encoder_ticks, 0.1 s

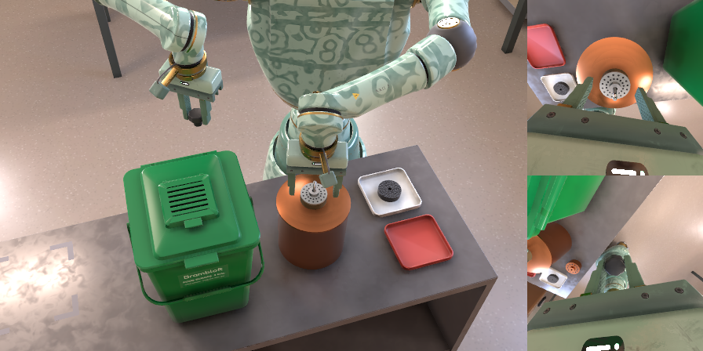R joints 138 56 -118 115 -101 105 -142, 424 -269 274, 0 1 -100, -31 -95 -1, 32. L joints 110 -1 -105 63 139 -99 90, 541 -27 195, 0 -1 -100, -1 -100 1, 76. Torso joints 317. Base. Camera 1278 -60 1131, -63 -6 -77, -6 100 -2
3614,2683,711,3354,900,3247,433,32,3303,2042,857,2759,3628,916,3077,76,317,0,0,2048

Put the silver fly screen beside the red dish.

3614,2682,711,3354,900,3247,433,22,3287,2045,853,2765,3607,934,3073,76,317,0,0,2048
